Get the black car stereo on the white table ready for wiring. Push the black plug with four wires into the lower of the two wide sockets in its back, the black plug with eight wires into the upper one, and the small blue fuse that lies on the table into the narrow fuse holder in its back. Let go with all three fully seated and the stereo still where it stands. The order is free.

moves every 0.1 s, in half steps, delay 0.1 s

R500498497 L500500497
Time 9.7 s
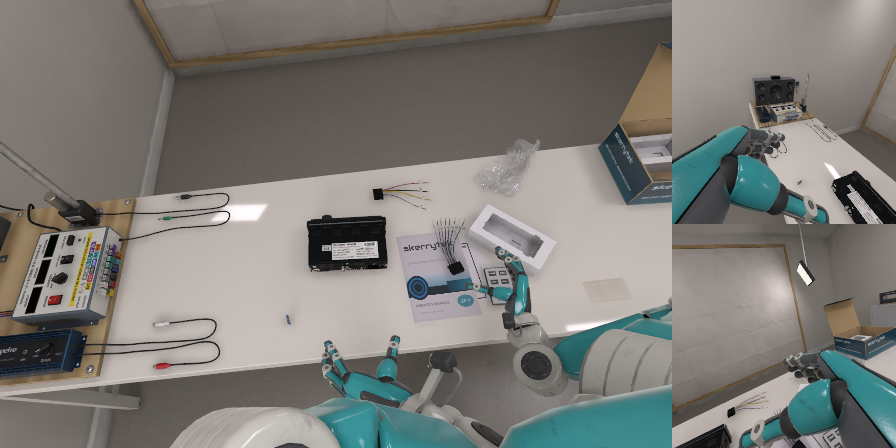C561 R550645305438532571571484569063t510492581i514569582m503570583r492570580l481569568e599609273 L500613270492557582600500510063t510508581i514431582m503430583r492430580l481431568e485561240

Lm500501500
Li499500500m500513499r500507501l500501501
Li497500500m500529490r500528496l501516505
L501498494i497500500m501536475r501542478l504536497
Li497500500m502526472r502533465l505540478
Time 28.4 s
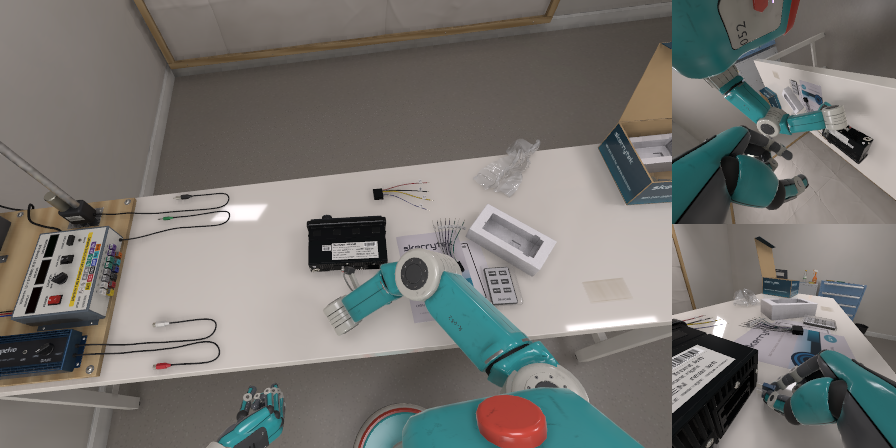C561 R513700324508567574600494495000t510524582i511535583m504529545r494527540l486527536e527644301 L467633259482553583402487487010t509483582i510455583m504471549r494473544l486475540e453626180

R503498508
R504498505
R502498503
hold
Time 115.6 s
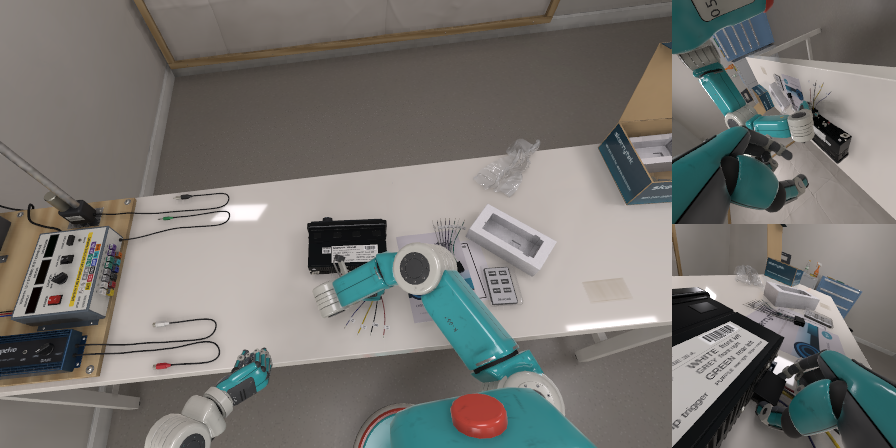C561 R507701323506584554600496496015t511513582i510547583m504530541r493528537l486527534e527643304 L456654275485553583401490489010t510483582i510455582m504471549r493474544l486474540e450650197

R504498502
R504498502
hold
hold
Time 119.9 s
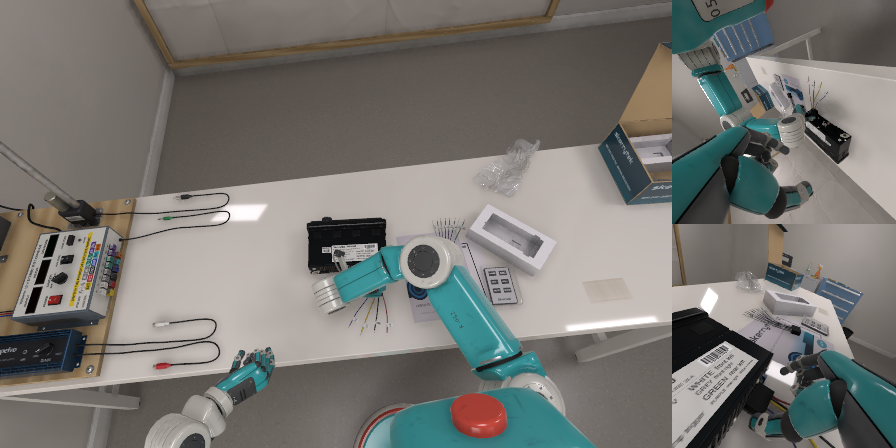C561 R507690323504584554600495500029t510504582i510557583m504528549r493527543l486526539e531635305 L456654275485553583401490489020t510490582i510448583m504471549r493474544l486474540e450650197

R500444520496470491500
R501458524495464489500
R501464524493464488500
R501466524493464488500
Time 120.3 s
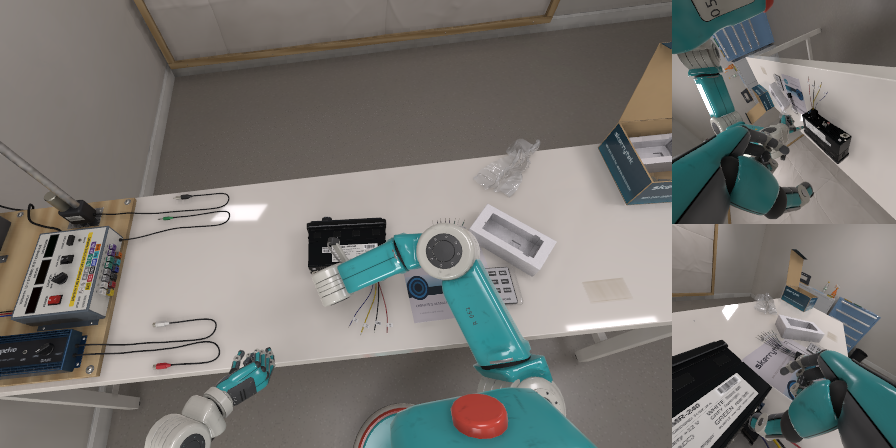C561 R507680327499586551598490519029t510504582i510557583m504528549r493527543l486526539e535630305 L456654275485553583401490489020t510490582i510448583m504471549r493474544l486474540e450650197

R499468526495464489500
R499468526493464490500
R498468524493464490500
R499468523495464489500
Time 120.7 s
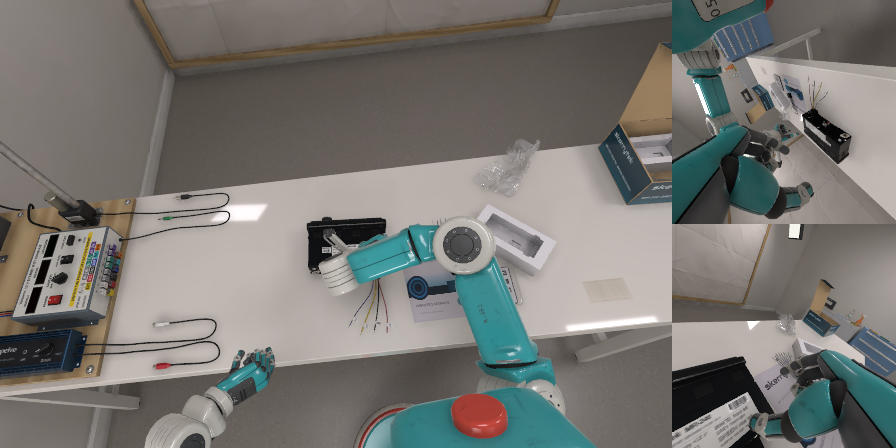C561 R506673332494589545588484544029t510504582i510557583m504528549r493527543l486526539e540626306 L456654275485553583401490489020t510490582i510448583m504471549r493474544l486474540e450650197

R501468524495464489500 L504500499
R501470524495464489500 L518502511
R499470526495464489500e526504505 L536504528500502500500
R498470524495464489500e526512508 L555506549
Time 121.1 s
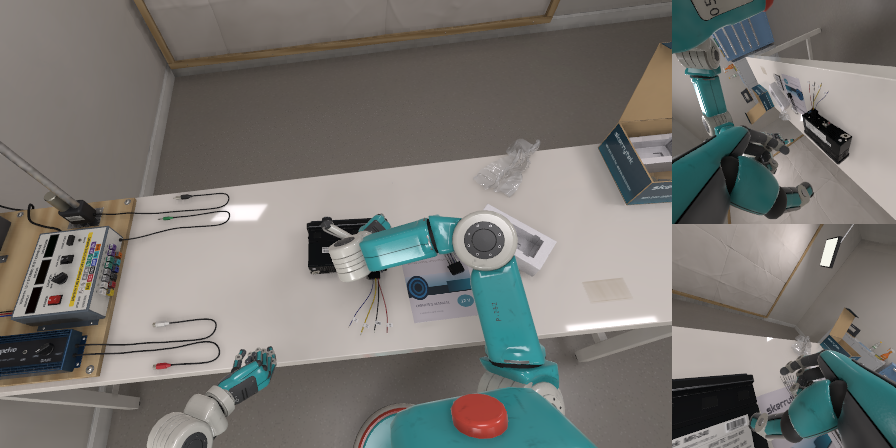C561 R506667338490592539572480567029t510504582i510557583m504528549r493527543l486526539e546623306 L458655276485553583401490489020t510490582i510448583m504471549r493474544l486474540e450650198

R499472526493464490500e524508505 L569510561499502498500
R499472526493464490500e520506503 L578510566498504501500
R499472526495464489500e518510504 L582510569498504501500
R499472523495464489500e515510504 L584510570500504500500
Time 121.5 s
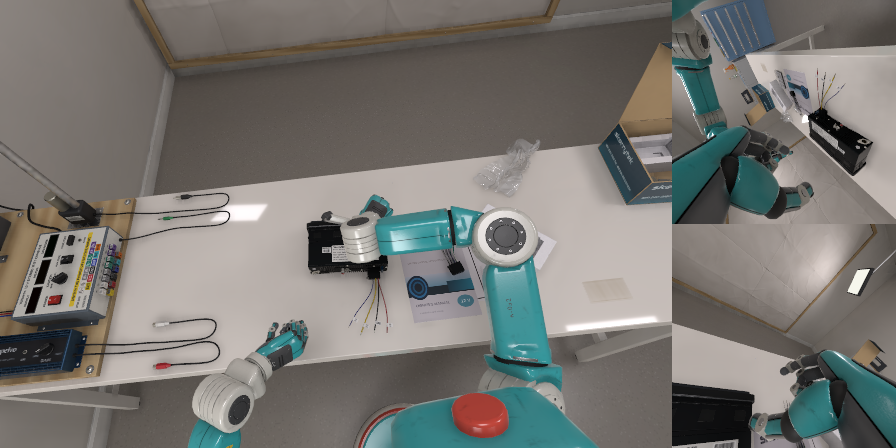C561 R505661343487594531550479584029t510504582i510557583m504528549r493527543l486526539e552624307 L471657288487554583401490491020t510490582i510448583m504471549r493474544l486474540e451650209

R499474523495464489500 L582510569
R498476521495466489500 L576510563500504500500
R497476517496470491500 L570508558
R498480514496474491500 L561508549500502500500
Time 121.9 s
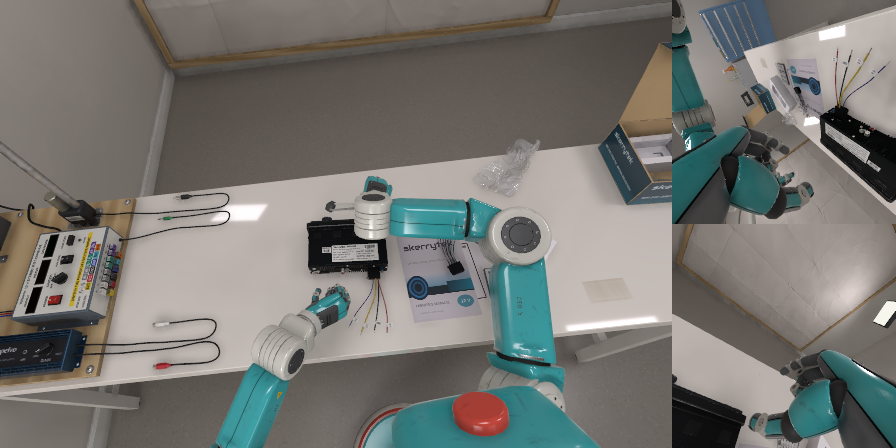C561 R505656349488596523526480595029t510504582i510557583m504528549r493527543l486526539e556625307 L488659303489555583401490494020t510490582i510448583m504471549r493474544l486474540e458648226

R497484512497476492500 L554506543500502500500
R497486510496480495500 L542504534
R500488507498484497500 L533502525
R501492502 L521502512e520494520
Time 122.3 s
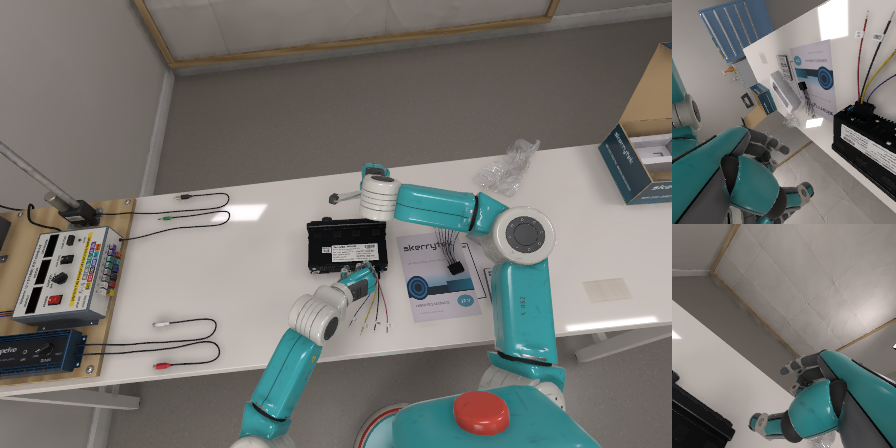C561 R504653352490598518508482598029t510504582i510557583m504528549r493527543l486526539e557625307 L500661313491555583401490495020t510490582i510448583m504471549r493474544l486474540e466647237

L510500503e510492510
R499498496499500498500 L502498496
hold
R502500496500500500500 L501498494500502500500
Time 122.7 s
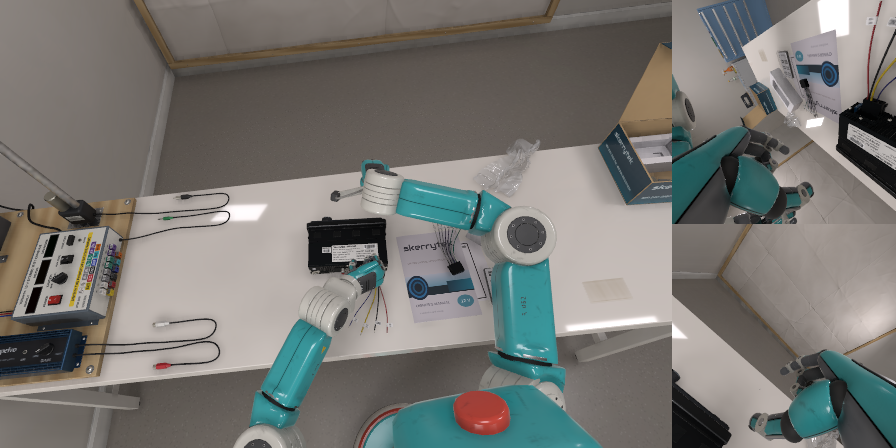C561 R504652353490598517504483598029t510504582i510557583m504528549r493527543l486526539e557625307 L502661316491555583401490495020t510490582i510448583m504471549r493474544l486474540e468646239

hold
R502498496
hold
hold
L498500494
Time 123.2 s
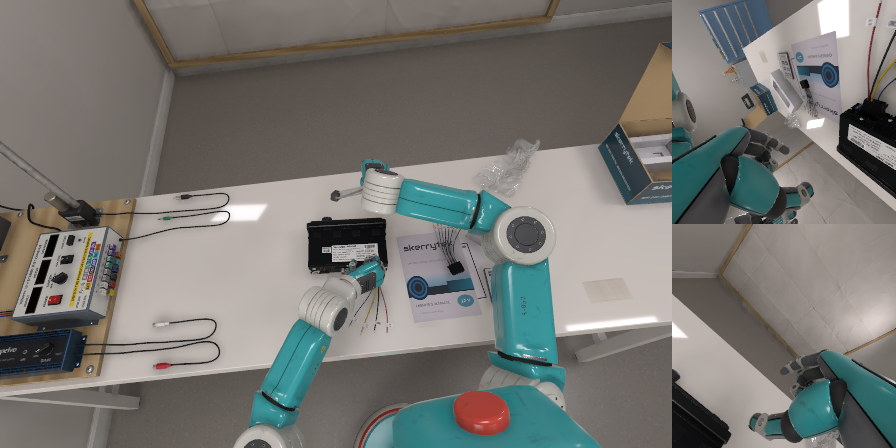C561 R504652353490598517504483599029t510504582i510557583m504528549r493527543l486526539e557625307 L502661316491555583401490496020t510490582i510448583m504471549r493474544l486474540e468646239

R500500493
L500498493
hold
hold
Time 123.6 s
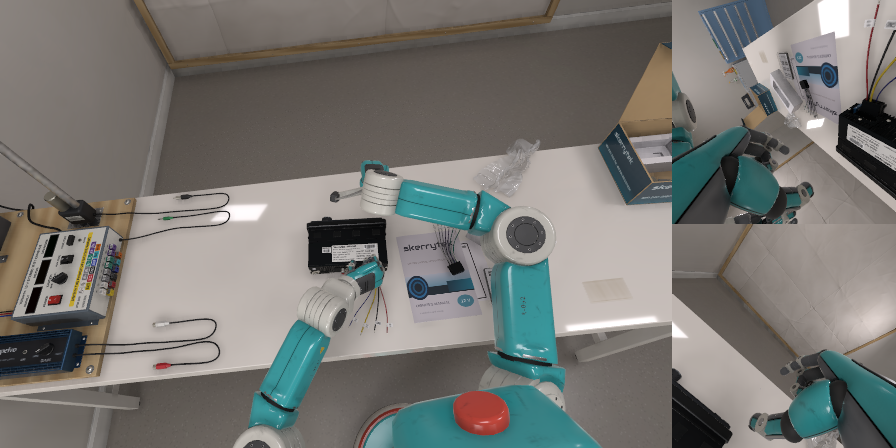C561 R504652353490598517504483599029t510504582i510557583m504528549r493527543l486526539e557625307 L502661315491555583401490496020t510490582i510448583m504471549r493474544l486474540e468646239

hold
Rt506503500i500504499m500500502
Rt523515498i501514497m499503515r500498506l500500501
Rt535531489i504526490m498526533r499507526l499501513
Rt530544477i505528486m499562523r496537535l493519528
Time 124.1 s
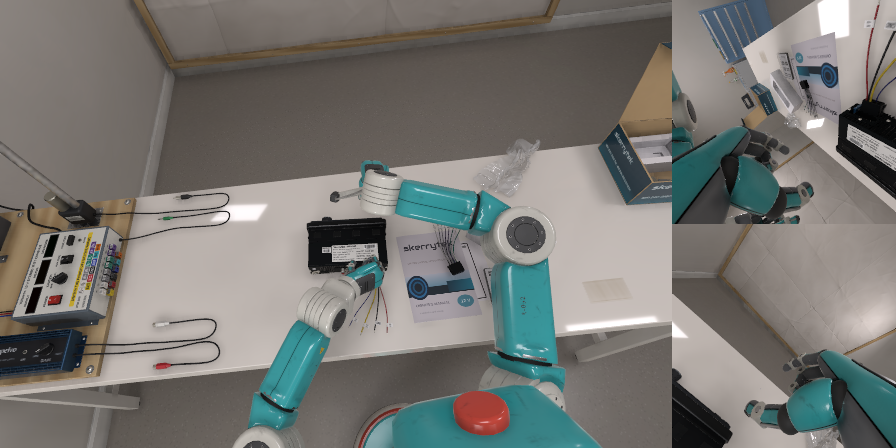C561 R504652353490598517504483599026t525512582i510567581m503529559r493526547l486525540e557625307 L502661315491555583401490496020t510490582i510448583m504471549r493474544l486474540e468646238

Rt507549470i506521487m500565503r495565516l489549520
Rt492536476i504510493m500543488r497556498l488552503
Rt491517488i502504496m500515490r500526491l491534489
Rt494505498i501499500m500503498r500508494l497512491
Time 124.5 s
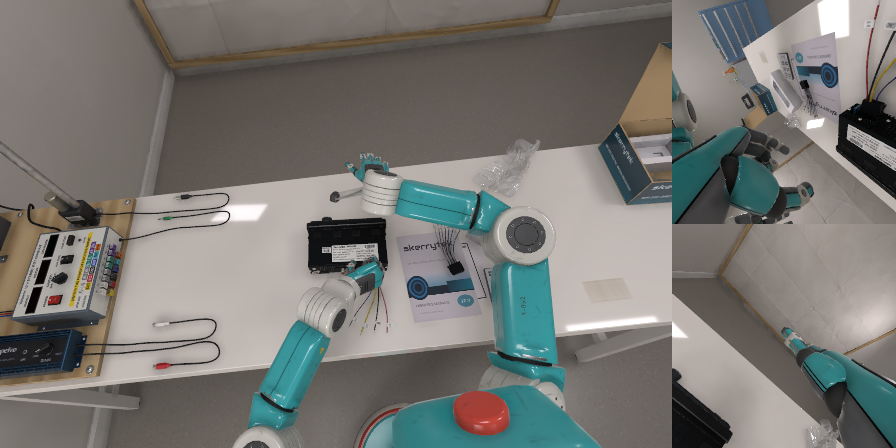C561 R504652353490598517504483599020t543565551i517592567m503596572r489587572l474574563e557625307 L502661315491555583401490496020t510490582i510448583m504471549r493474544l486474540e468646238

Ri499486507m500492505r500499500l499502498
Rt500499502i499472506m500475508r501486505l502492505
Rt501498502i498468501m500467505r502471505l505479508
Rt501498502i499478495m500470497r502469499l505473503
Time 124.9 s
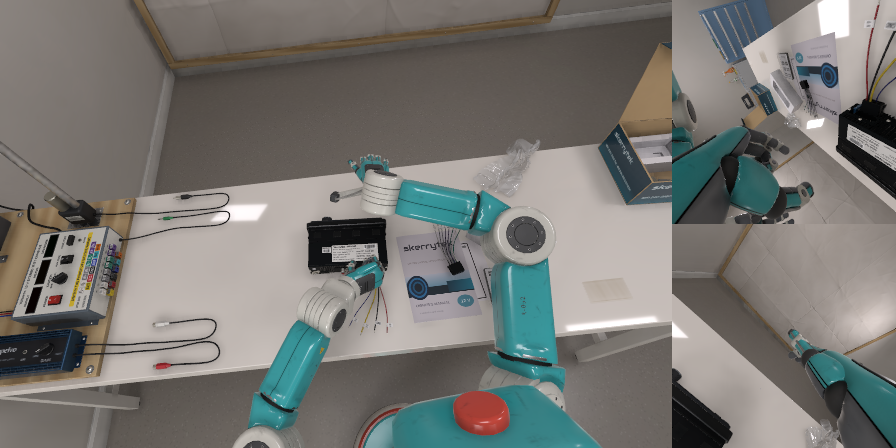C561 R504652353490598517504483599000t541566551i516570575m503580579r490580574l474574562e557625307 L502661315491555583401490496020t510490582i510448583m504471549r493474544l486474540e468646238

Rr501478495l504476496
Rt501498501i500496497
Rm500497498l501495497
Ri500499499
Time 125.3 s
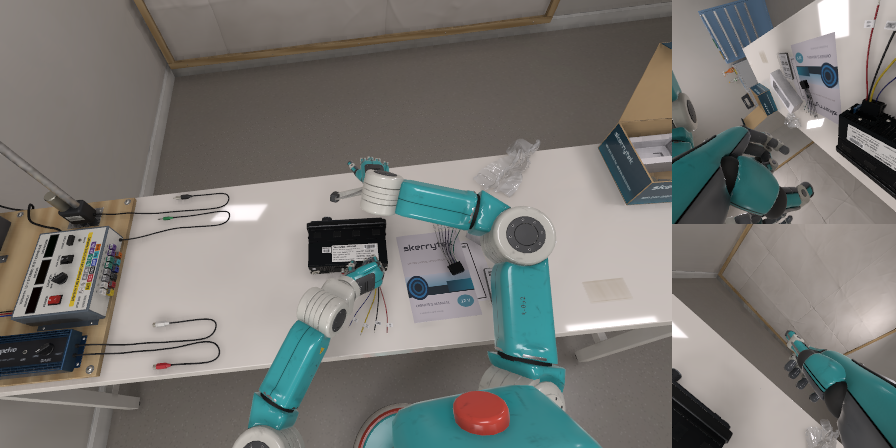C561 R504652353490598517504483599000t541564553i515554570m503557574r491552570l478546560e557625307 L502661315491555583401490496020t510490582i510448583m504471549r493474544l486474540e468646238

R500502497 L501504494
R500514497t501500500e494526505 L501516494e502520503
R499530496e493548508 L499530496e501536504
R500544497e494562509 L500542497e499546506
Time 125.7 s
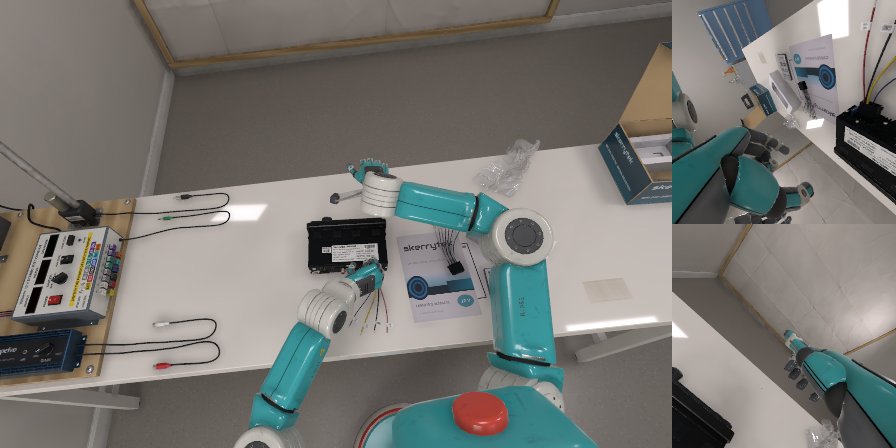C561 R504654353490598517504483599000t543563553i515553569m503555573r491552570l479546560e556627307 L502664315491555583401490496020t510490582i510448583m504471549r493474544l486474540e468648238

R500552497e494564509 L502552496e498552504
R501552494e496562508 L502552496e498552504
R501544494e495558506 L501544494e498550504
R502542496e493556508 L501542494e498548504
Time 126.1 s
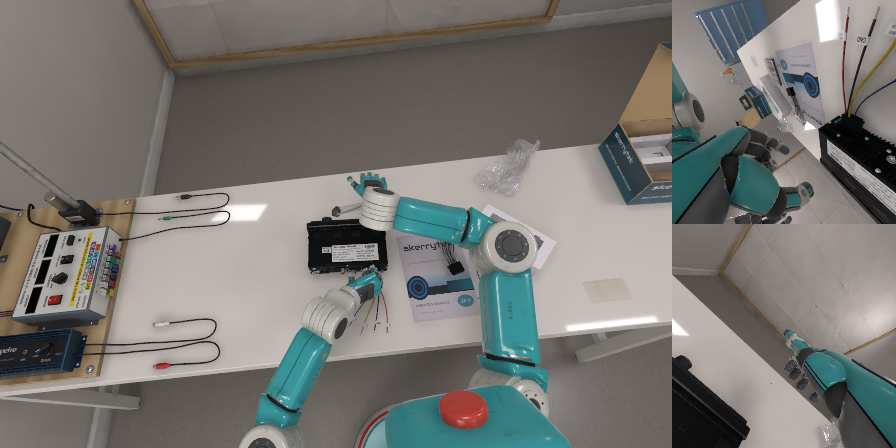C561 R503665353490598517504483599000t543563553i515553569m503555573r491552570l479546560e557640309 L502675315491555583401490496020t510490582i510448583m504471549r493474544l486474540e467658239

R502538496e494552505 L501538494e498544504
R502540496e494552505 L502540496e499546506
R500542497e492554506 L502542496e499550506
R500542497e492554506 L502542496e498548504
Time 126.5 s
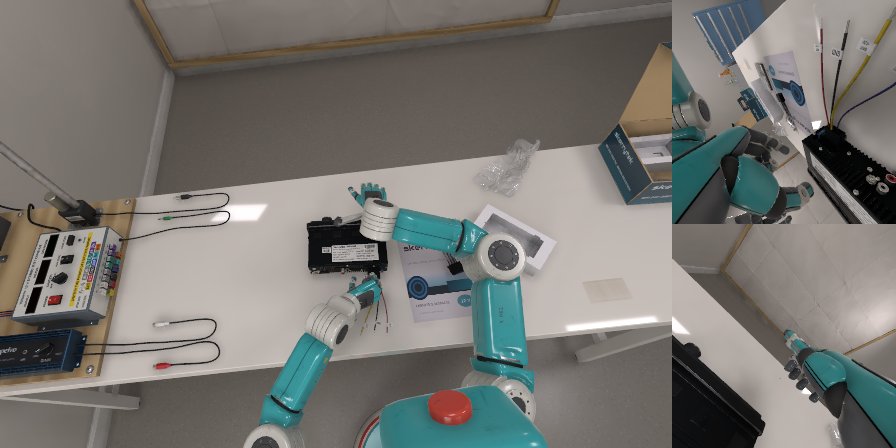C561 R504674353490598517504483599000t543563553i515553569m503555573r491552570l479546560e557651310 L502684315491555583401490496020t510490582i510448583m504471549r493474544l486474540e466667239

R501538494e492554506 L502540496e496546505
R501536494e492556506 L501538494e496548505
R502530496e492554506 L501530494e498546507
R502518496e491540504 L502518496e500530507
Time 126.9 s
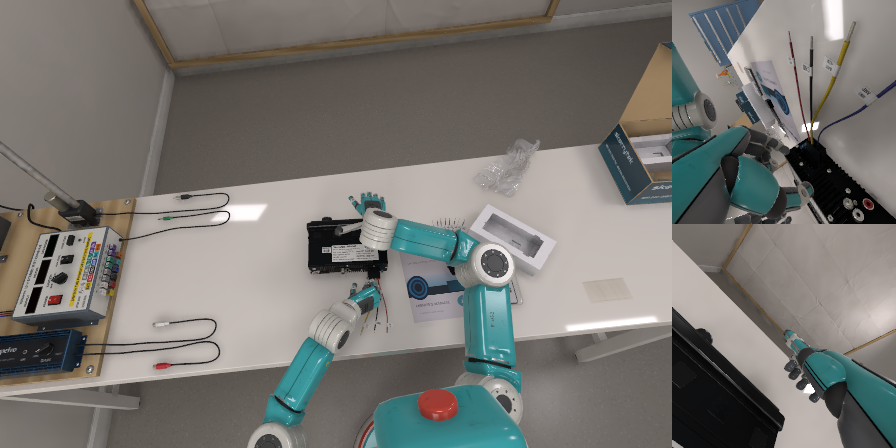C561 R504683353490598517504483599000t543563553i515553569m503555573r491552570l479546560e556663311 L502692315491555583401490496020t510490582i510448583m504471549r493474544l486474540e465677240

Re492520503 L502504496e502516503
hold
hold
hold
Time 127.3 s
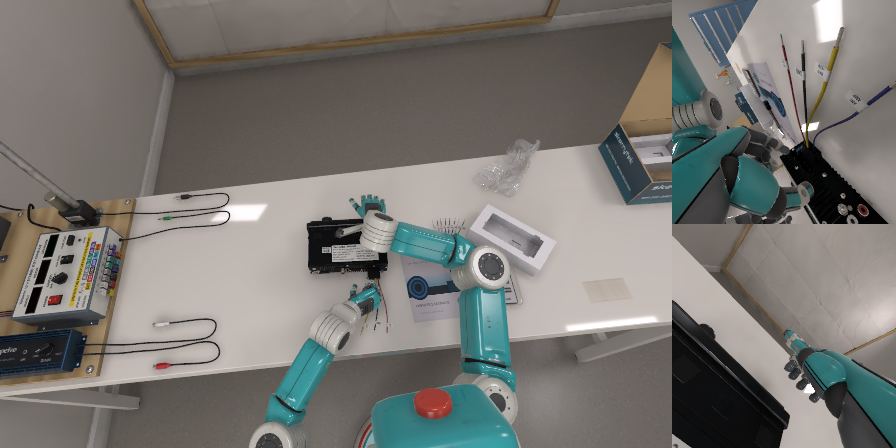C561 R504684353490598517504483598000t543563553i515553569m503555573r491552570l479546560e556668312 L502693315491555583401490496020t510490582i510448583m504471549r493474544l486474540e465681240

hold
R502514496 L501516504e506502505
R502528496 L499530513e510500510
R502532496 L499532516e513502511
R502528496 L499524513e513502511
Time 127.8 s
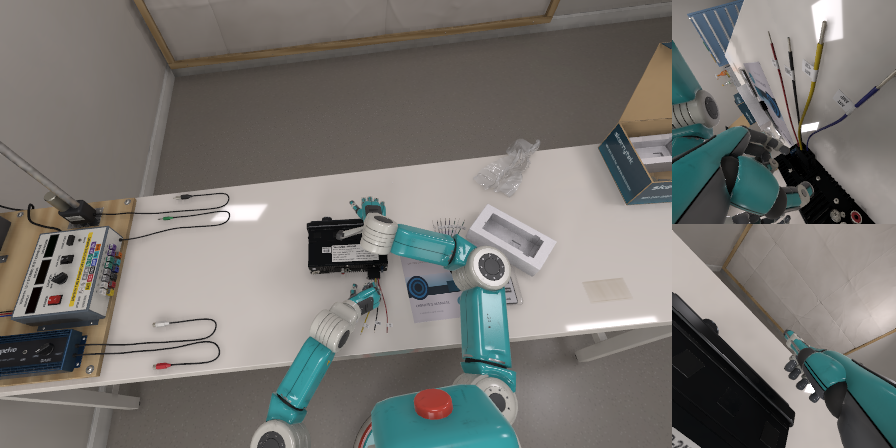C561 R504687353490598517504483599000t543563553i515553569m503555573r491552570l479546560e557669312 L502697317491555583401490496020t510490582i510448583m504471549r493474544l486474540e465681241

R501522494 L503514510e514498512
R499516496 L502508509
R501508494
R501504494
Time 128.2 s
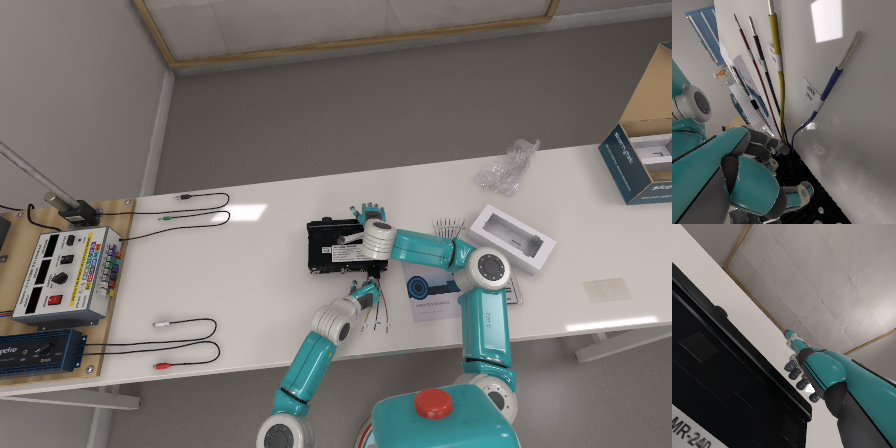C561 R504693352490598517504483599000t543563553i515553569m503555573r491552570l479546560e558671312 L502701320491555583401490496020t510490582i510448583m504471549r493474544l486474540e468681243

hold
hold
L502500499
L501500502
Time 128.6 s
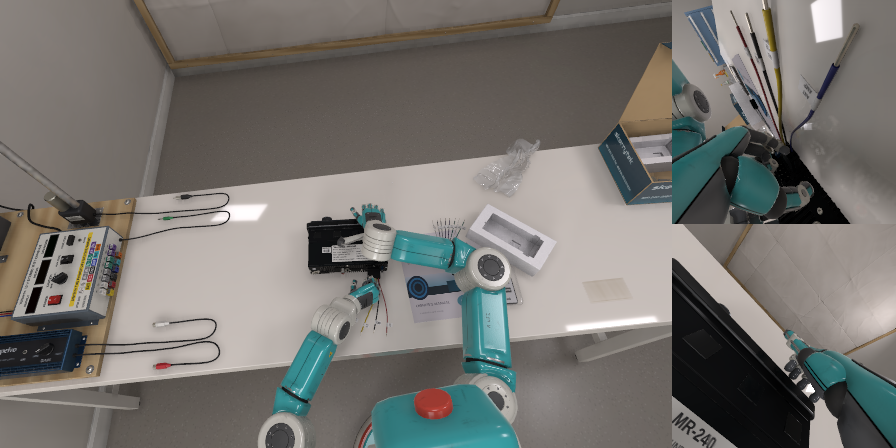C561 R504693352490598517504483598000t543563553i515553569m503556573r491552570l479546560e558671312 L502701320491555583401490496020t510490582i510448583m504471549r493474544l486474540e468681243

R501500494 L501500502e508492507
hold
L501500502
L500500503
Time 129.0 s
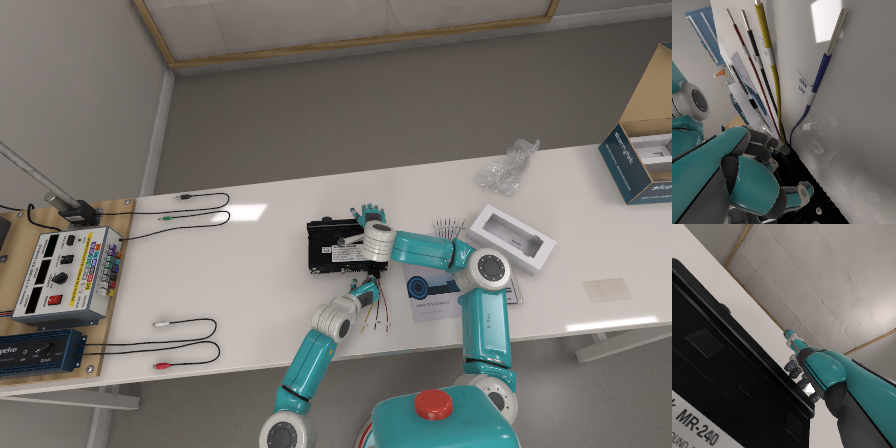C561 R504693352490598517503483598000t543563553i515553569m503557573r491552570l479546560e558671312 L502701321492555583401490496020t510490582i510448582m504471549r493474544l486474540e468679244

R501500494r500499499 L500498503i499499501
Rm500497500 L501498504
R501500494 L501500504501498502500
Rm500495500r501497499
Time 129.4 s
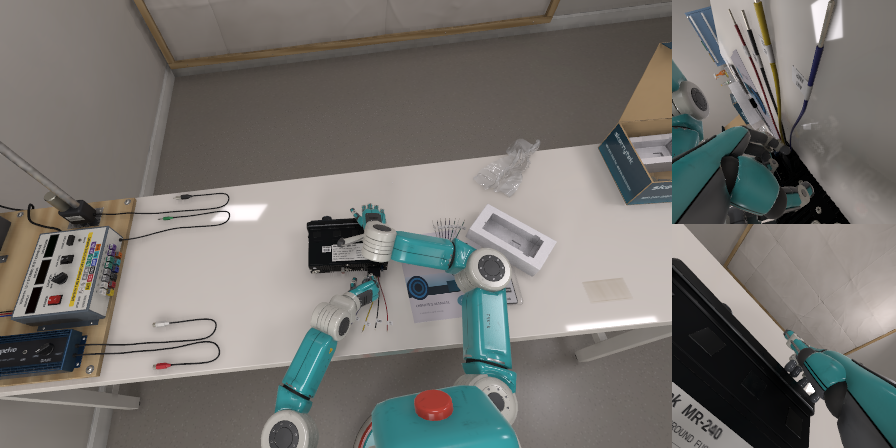C561 R504693352490598517503483598000t543563553i515553569m503559573r491554570l479546560e558671312 L502701322492555583401490497020t510490582i510448583m504471549r493474544l486474540e469679244

Rm500493500r501496499 L501500502
Ri500499500r500495499
Rm500492499r500494499 Li498498500
Rm500491499
